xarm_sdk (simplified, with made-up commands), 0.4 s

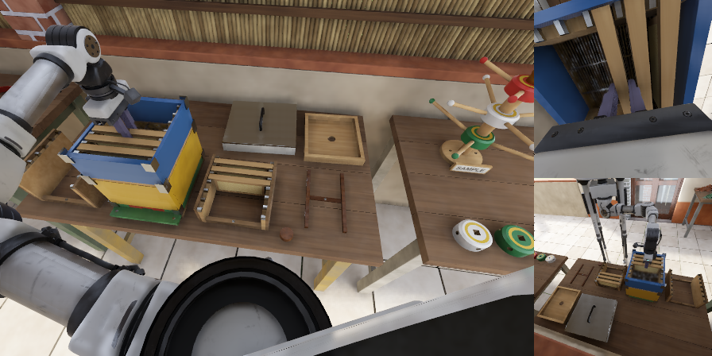R 787 216 264, 0 0 -100, -93 38 0, 19. Base. Head -15 54. Camera 239 -19 710, 56 -15 -81, -26 -97 0
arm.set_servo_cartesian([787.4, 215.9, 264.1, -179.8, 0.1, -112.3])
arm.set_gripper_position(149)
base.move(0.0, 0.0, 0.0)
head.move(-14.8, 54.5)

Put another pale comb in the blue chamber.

arm.set_servo_cartesian([787.6, 216.0, 262.2, -179.9, 0.1, -112.3])
arm.set_gripper_position(265)
